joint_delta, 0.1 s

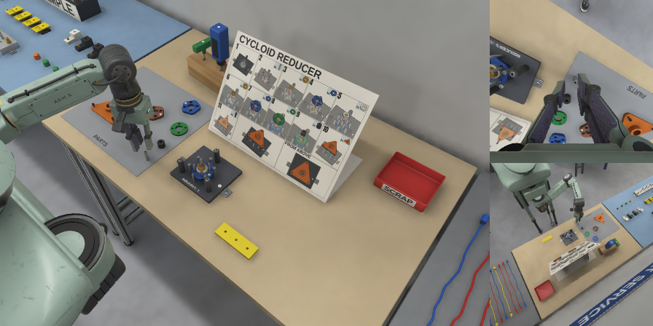R joints -98 105 70 117 -113 -100 -51, 544 232 86, 0 -1 -100, -46 89 0, 21. Torso joints 585. Base. Camera 198 -431 831, 48 42 -77, 64 -76 -2

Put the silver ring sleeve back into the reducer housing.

R489481523514527515537500 B500500500
